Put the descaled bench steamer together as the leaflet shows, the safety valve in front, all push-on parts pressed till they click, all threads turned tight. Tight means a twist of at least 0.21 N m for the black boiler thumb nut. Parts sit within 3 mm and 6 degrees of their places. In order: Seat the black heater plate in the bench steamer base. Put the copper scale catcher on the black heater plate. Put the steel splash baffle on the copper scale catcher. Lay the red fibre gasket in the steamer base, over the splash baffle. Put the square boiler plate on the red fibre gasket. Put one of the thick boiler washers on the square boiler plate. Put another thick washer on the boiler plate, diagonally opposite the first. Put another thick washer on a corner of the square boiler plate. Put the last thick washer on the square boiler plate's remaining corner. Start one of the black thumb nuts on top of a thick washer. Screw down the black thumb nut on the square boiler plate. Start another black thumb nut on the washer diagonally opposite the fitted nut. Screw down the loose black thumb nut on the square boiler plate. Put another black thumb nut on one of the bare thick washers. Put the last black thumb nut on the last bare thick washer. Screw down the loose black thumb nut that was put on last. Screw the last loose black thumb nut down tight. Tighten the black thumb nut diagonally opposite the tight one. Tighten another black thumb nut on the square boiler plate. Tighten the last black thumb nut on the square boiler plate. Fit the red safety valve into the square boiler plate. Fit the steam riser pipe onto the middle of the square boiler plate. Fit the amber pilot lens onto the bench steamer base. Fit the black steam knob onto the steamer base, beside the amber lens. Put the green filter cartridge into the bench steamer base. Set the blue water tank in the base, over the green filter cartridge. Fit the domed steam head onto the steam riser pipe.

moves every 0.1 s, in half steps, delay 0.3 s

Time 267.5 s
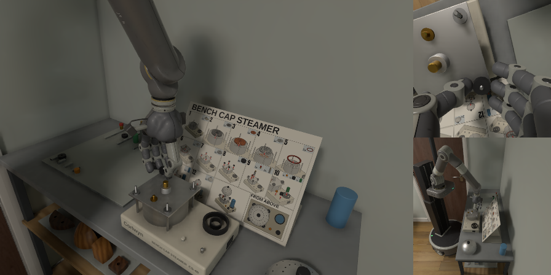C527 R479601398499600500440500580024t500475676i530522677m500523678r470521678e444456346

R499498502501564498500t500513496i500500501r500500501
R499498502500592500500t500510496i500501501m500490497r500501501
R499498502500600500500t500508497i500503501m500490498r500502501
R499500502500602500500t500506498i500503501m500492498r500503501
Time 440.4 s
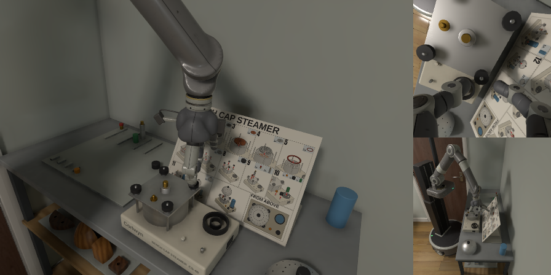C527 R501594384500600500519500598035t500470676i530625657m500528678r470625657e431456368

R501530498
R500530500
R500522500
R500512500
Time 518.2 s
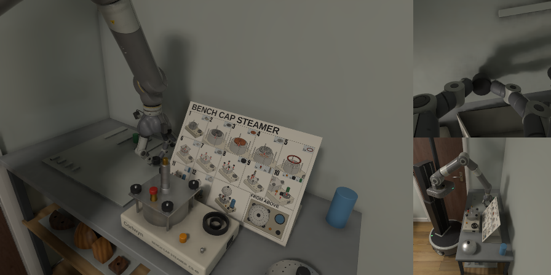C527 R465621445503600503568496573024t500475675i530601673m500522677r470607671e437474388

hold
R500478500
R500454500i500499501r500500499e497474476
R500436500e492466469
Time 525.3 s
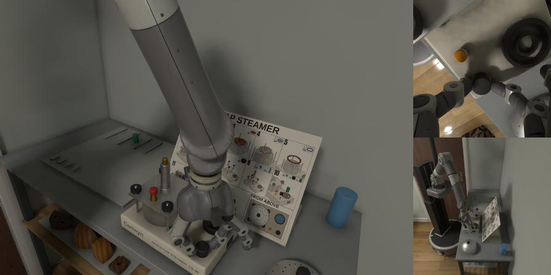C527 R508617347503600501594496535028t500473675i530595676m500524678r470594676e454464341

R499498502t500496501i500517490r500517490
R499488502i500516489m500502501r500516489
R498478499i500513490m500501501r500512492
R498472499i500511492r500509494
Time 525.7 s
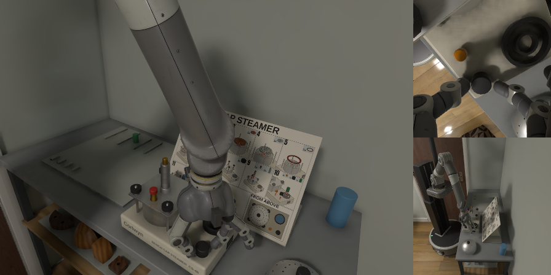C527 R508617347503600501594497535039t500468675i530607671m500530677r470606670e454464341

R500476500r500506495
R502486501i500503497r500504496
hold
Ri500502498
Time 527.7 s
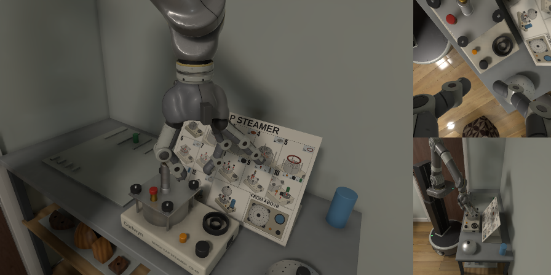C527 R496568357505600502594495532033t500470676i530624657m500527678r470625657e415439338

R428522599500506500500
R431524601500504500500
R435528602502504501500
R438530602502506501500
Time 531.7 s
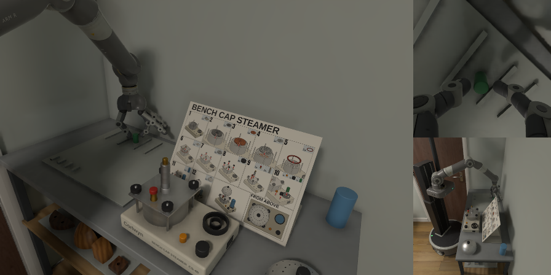C527 R436623491506600500599494509033t500470676i530624657m500527678r470625657e412495414

Rt500509500m500492500
Rt500504499m500495499
Rt500514495i500495504m500481493r500495504
Rt500505500i500501500m500496500r500501500
Rt500503500i500501500m500497500r500501500
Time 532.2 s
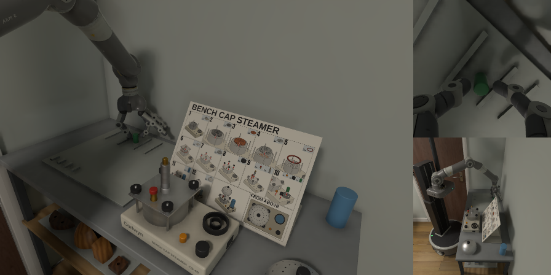C527 R436623491506600500599494509026t500474676i530624657m500523678r470625657e412495414

Rt500514495i500497503m500479492r500497503
Rt500525488i500493506m500462479r500493506
Rt500529485i500490508m500458475r500490508
R501496498t500530485i500493506m500457475r500492506
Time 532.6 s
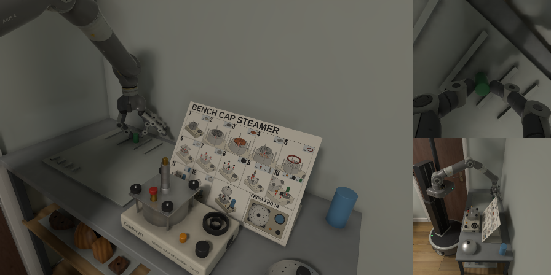C527 R436623491506600500599494509020t500477676i530625657m500520677r470625657e412495414

R501492498t500529486i500495503r500495503
R500486500i500497502r500498501
R500480500i500495503
R500476500i500494504r500503498
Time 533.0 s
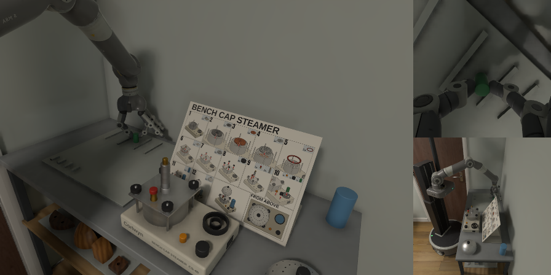C527 R436623491506600500599494509016t500479675i530611668m500519676r470609669e412494414

R500476500
R500482500
R500490500
hold
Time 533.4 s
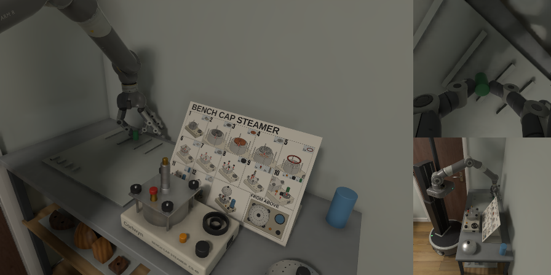C527 R436619491506600501599494509016t500479675i530606672m500519676r470604673e411491413

hold
hold
R500484500
R500466500
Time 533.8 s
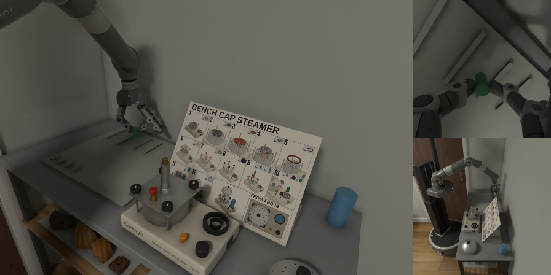C527 R436617491506600500599494509016t500479675i530604673m500519676r470605672e411491412

R500446497
R502436489
R506428468
R513424445500498500500
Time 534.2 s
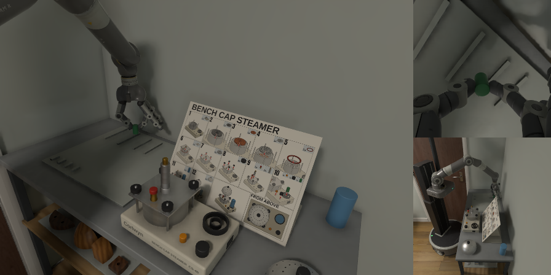C527 R436610491506600501599494509016t500479675i530604673m500519676r470605672e411486411

R521428421
R529436403500498500500
R535446393497496500500
R537452390
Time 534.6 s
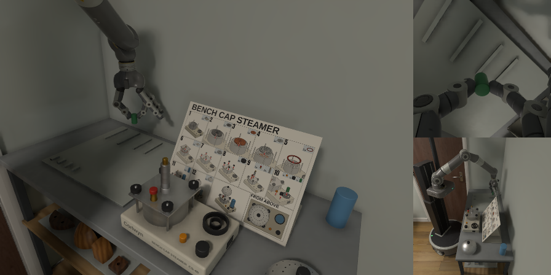C527 R438594480506600502599494510016t500479675i530604673m500519676r470605672e410470400

R542460391497496500500
R546464389
R552468389499498502500
R555470391499496502500
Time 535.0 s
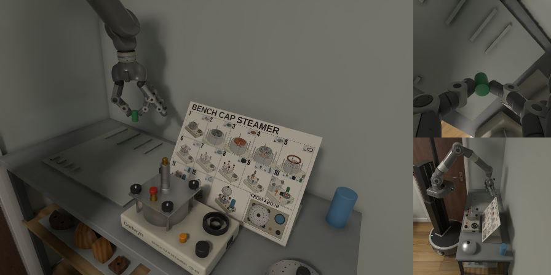C527 R446584456506600502599493513016t500479675i530604673m500519676r470605672e411455382

R557474391497496500500
R560478394497496500500
R565482395497496500500
R568484397497496500500
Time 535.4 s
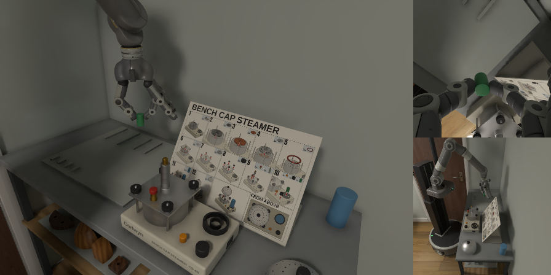C527 R456578435506600502599494515016t500479675i530604673m500519676r470605672e412447370

R571486400
R574490403499496502500
R578496404
R584500406498496499500
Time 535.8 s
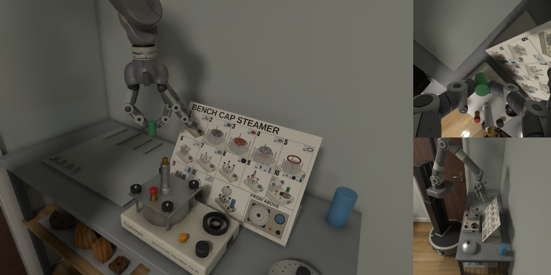C527 R472573409506600502598494519016t500479675i530604673m500519676r470605672e413442355

R586504410498496499500
R587510414
R591518420498498499500
R591530425498496499500
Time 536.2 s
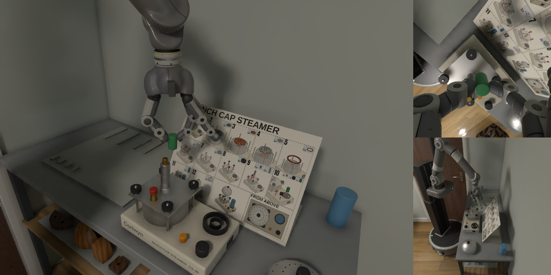C527 R490573388506600502597494522016t500479675i530604673m500519676r470605672e419442349

R588552436500496500500
R576572449
R546588471500498497500
R516594490
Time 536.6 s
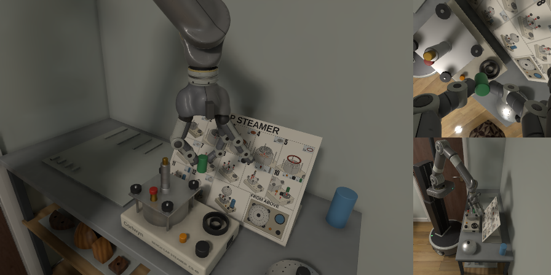C527 R509580372505600501597495525016t500479675i530604673m500519676r470605672e433449347

R502586501
R497572503
R497556503
R497540503
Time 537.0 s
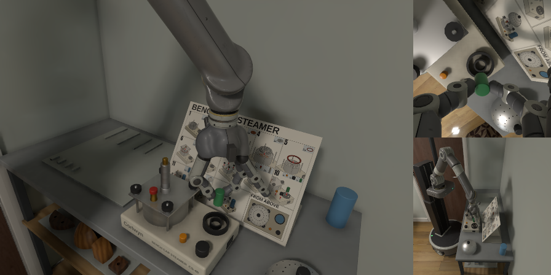C527 R516600368505600501597495526016t500479675i530604673m500519676r470605672e447459349

R499520502
R499506502
hold
hold
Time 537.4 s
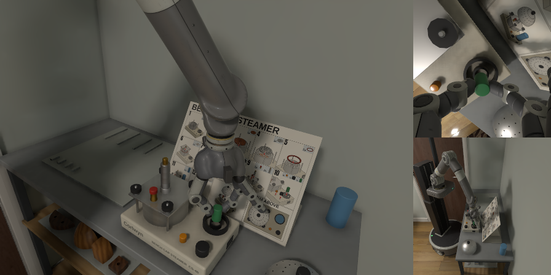C527 R516609368506600501597494525016t500479675i530604673m500519676r470605672e451463351

R500502503
hold
R502502501
R502504501
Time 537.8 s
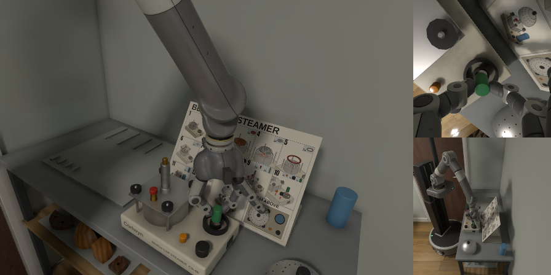C527 R516609368506600501597494525016t500479675i530604673m500519676r470605672e451463351

R500508500
R500512500
R498512499
R500512500
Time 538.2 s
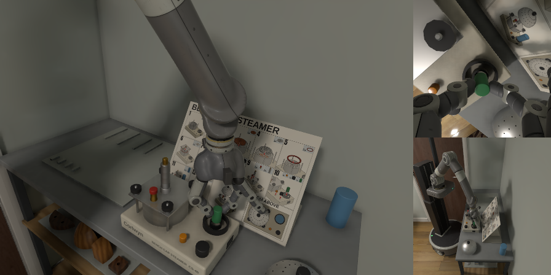C527 R516610368506600501597494525016t500479675i530604673m500519676r470605672e452464351

R500512500
R500512500
R500510500
R500508500
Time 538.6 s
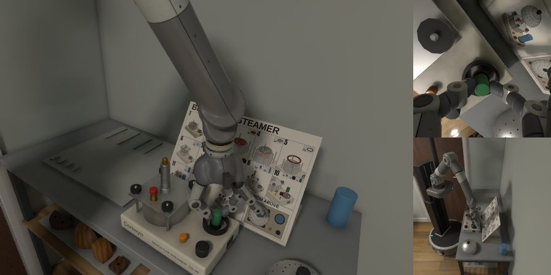C527 R516613368506600501597494525016t500479675i530604673m500519676r470605672e453466352

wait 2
R500504500t500515494m500476490r500501499
R500500500t500499500m500499500r500501500
R500500500t500499500m500501500
R500500500t500498500m500502500r500502499
Rt500497500m500503500r500501500
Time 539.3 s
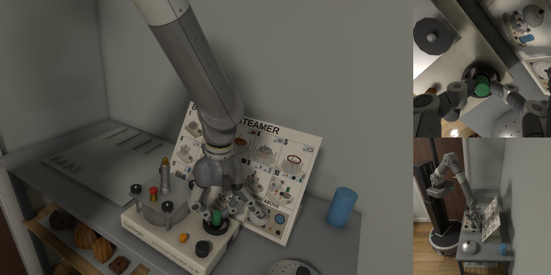C527 R516614368506600501597494525017t500479675i530604673m500519677r470605672e454466352

R500500500t500492500i500506496m500508500r500505496
Rt500481501i500511492m500518501r500510493
R500496500t500479501i500515489m500521501r500508495
R500484500i500513491r500514489
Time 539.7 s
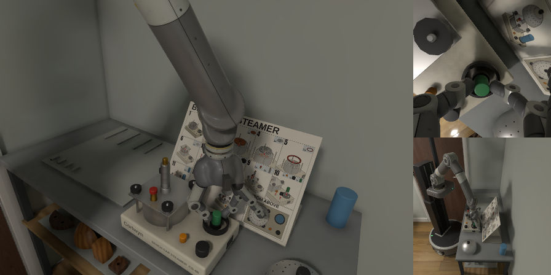C527 R516613368506600501597494525024t500475675i530604673m500522677r470607671e454466352

R500468500502500501500t500491500i500510492r500510492
R510456501504504501500m500504500r500510492
R524448503506510502500i500503497m500502500
R544442504510516504500
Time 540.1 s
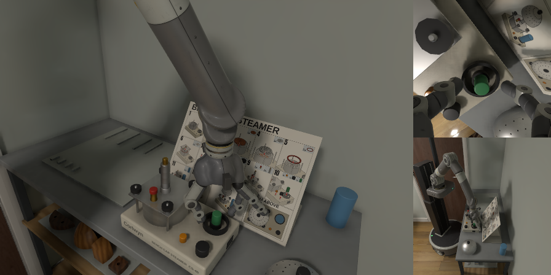C527 R516611368506600502597494525065t500455676i530621661m500543678r470617664e452464351

R560440507513520503500i500504496
R574436509519524503500r500502498
R583432511521528503500
R589432511523532501500i500505496
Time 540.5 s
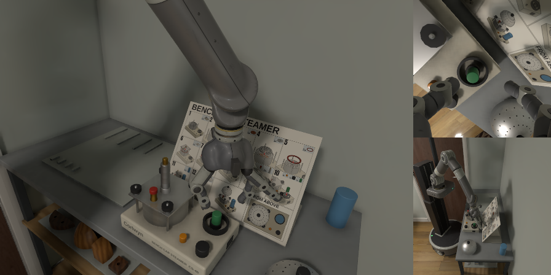C527 R523599369505600507598494516069t500453676i530621660m500545678r470623658e451462346

R593434512524534500500
R595434513524534497500i500503497
R596436512525534495500
R597440513525534493500
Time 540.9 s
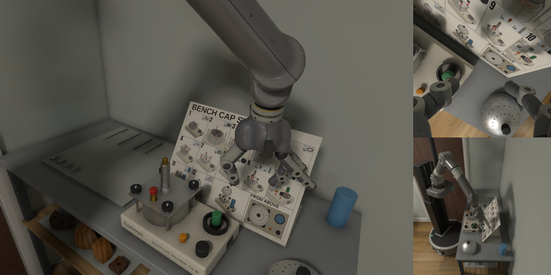C527 R542584372507598521600495493069t500453676i530624658m500545678r470623659e455465341

R597444513525536493500
R600446516525536490500
R602448514525536487500i500499501
R603456515523538486500
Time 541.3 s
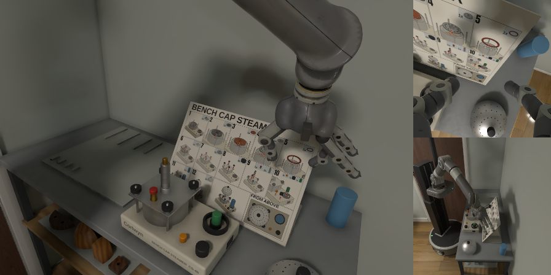C527 R563570375517592535594495467069t500453676i530625656m500545678r470623659e461471338

R603464515523538483500
R601476518521538481500
R598490516519536482500
R585518515516532482500
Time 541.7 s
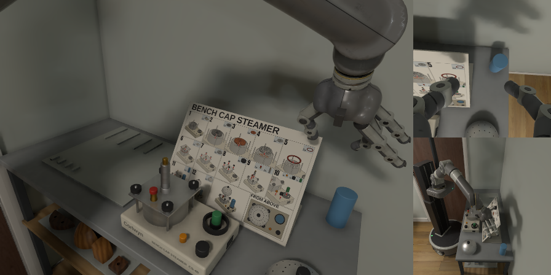C527 R586559378535583543581497441069t500453676i530625657m500545678r470623659e467479338

R569548512512526484500
R540584508508516488500
R516608503504508493500
R503614500
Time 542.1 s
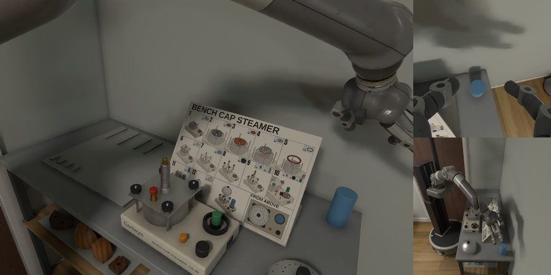C527 R606560382554573542564497423069t500453676i530624657m500545678r470623659e473491341

R500606500
R499590502
R499574502
R499558502
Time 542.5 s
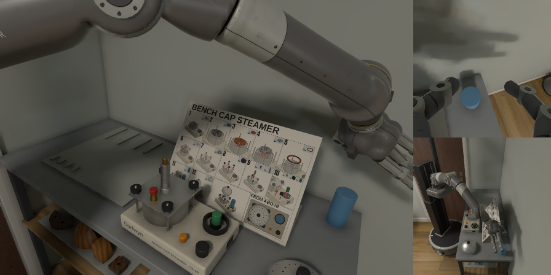C527 R610581382559570541559497420069t500453676i530624657m500545678r470623659e477501340

R498546499
R498528499
hold
hold
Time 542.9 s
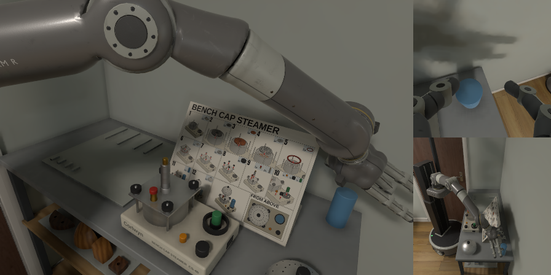C527 R610597383559570541559496420069t500453676i530624657m500545678r470623659e480509339

hold
R496500505504492495500
R492500509508482491500
R491500511512476486500
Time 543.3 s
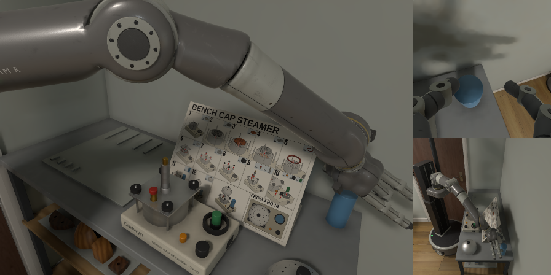C527 R610599382559569541559496420069t500453676i530624657m500545678r470623659e480510339

R494500513516472485500
R492502512515474486500
R495504509512478489500
R496502505508486494500
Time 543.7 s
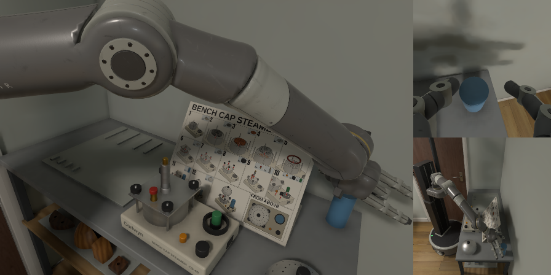C527 R608599385557561555571496430069t500453676i530624657m500545678r470623659e481514327

R499502502
R499498502503500500500
hold
hold
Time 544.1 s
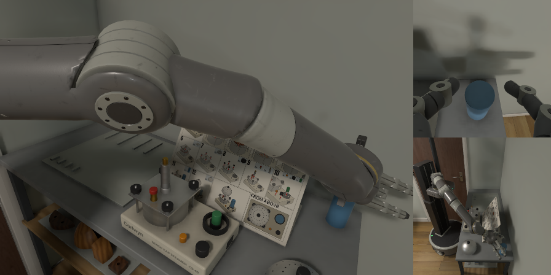C527 R607599387554554564578496438069t500453676i530624657m500545678r470623659e482520322

R501512498
R500522500
R500524500
R501520498
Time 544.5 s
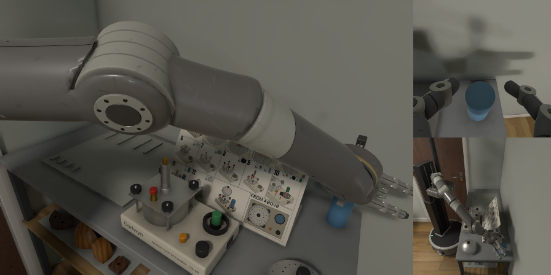C527 R607599387554554564578496437069t500453676i530624657m500545678r470623659e482520321

R498524499
R500524500
R502522501
R500520500
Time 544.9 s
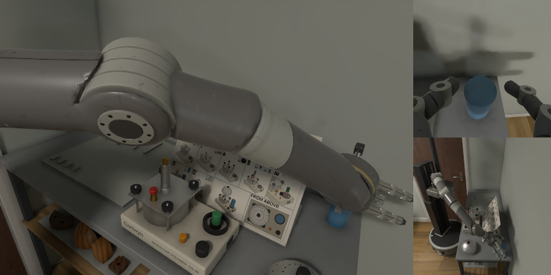C527 R607605387554554564578496437069t500453676i530624657m500545678r470623659e483524322

R500516500
R500510500
R499506502
hold
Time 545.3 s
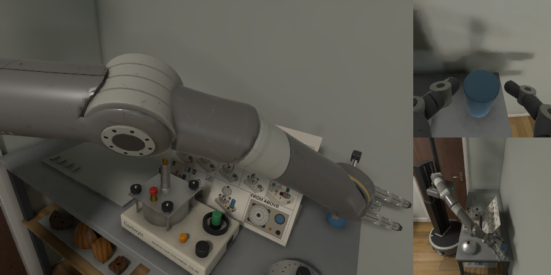C527 R607610386554554564578496437069t500453676i530624657m500545678r470623659e483530322

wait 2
Rt500508500m500492500r500502498
Rt500512500m500488500
Rt500507500m500493500
Rt500509499i500498502m500488498r500501499
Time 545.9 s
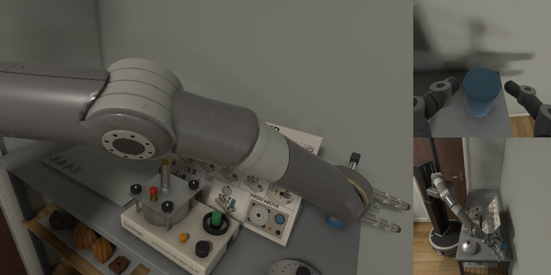C527 R607611387554554564578496437069t500453676i530624657m500545678r470623659e483530323

Rt500519495i500494505m500472491r500498501
Rt500530490i500493506m500456482r500495504
R500496500t500531489i500492506m500456481r500493505
R500490500t500531490i500492506m500457483r500495504
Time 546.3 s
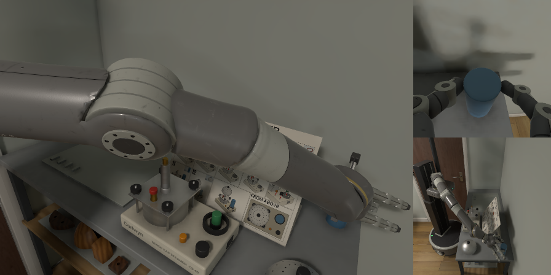C527 R607611387554554564578496437051t500461676i530623658m500536678r470621660e483530323

R500484500t500529491i500492506m500459484r500497502
R498482499t500528491i500492505m500460485r500499501
R498478499t500527492i500492505m500461486
R500474500i500492505r500497502
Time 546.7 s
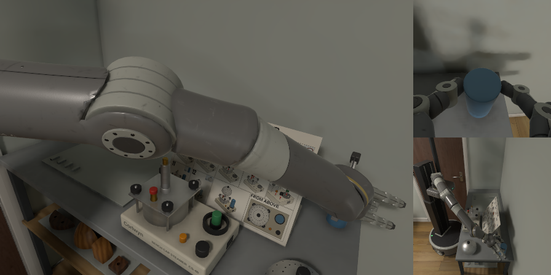C527 R607609387554554564578496437048t500463675i530614666m500535677r470610669e483529322

R500480500t500526492i500492505m500462486r500498501
R500492500i500494503
Ri500497501m500463487r500499501
Ri500498501r500496502
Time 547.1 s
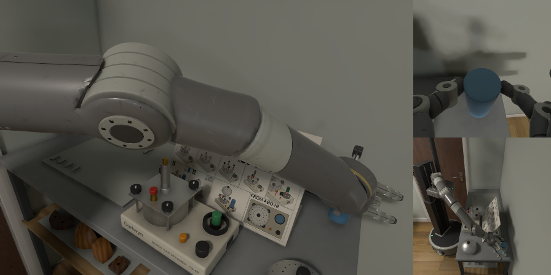C527 R607604387554554564578496437049t500463675i530604672m500535677r470608670e482525322

Ri500497501r500497502
R500488500
R500468500r500498501
R498448499i500498501r500500499
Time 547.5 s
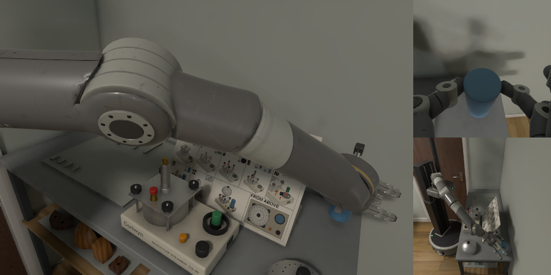C527 R607604387554554564578496437049t500463675i530599675m500535677r470604672e483525322

R498438499
R500424500r500498501
R499410502t500525493r500494503
R499394502
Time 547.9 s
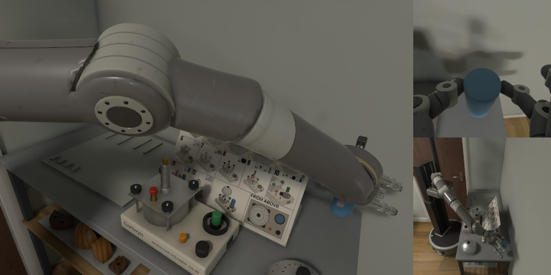C527 R607596387555554564578496437049t500463675i530595676m500535677r470603673e482517321

R497384500
R484384497500498500500r500497501
R463390491500496500500
R441402483500494500500
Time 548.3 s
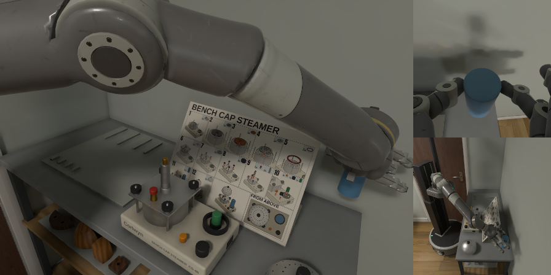C527 R607575387555554564578496437049t500463675i530594677m500535677r470598675e478502322

R419416480500490500500e443406453
R405432478499490502500e435412446
R396446476499490502500e430416450
R389460475502488501500e427424453
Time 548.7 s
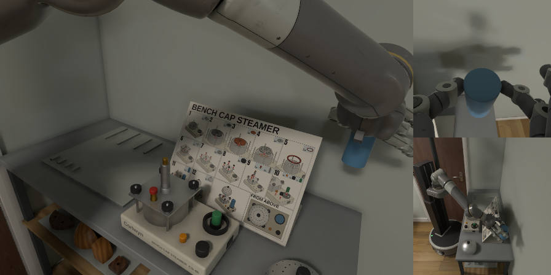C527 R597552384553553566579496439049t500463675i530594677m500535677r470596676e468481315

R386472476502486501500e426434454
R385482474500486503500e426444457
R383492473500488503500
R382504474500488503500
